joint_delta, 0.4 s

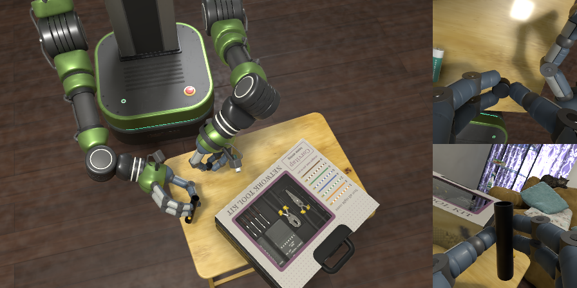R joints -9 34 46 79 -65 -29, 783 58 709, 77 63 7, 53 -70 47, 12, tips 0 -15 145, 12 14 145, -12 13 145. L joints 0 34 79 48 -91 117, 692 115 714, 8 -18 -98, 29 -94 20, 8, tips 0 12 145, 12 -13 147, -12 -13 146. Torso joints 371. Camera 1073 53 1573, -45 10 -89, 19 98 1

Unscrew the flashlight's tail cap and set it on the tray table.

R514529398626419425488t500527486i500477489m500475487 L473467499427406409492t500487495i500512495m500511496
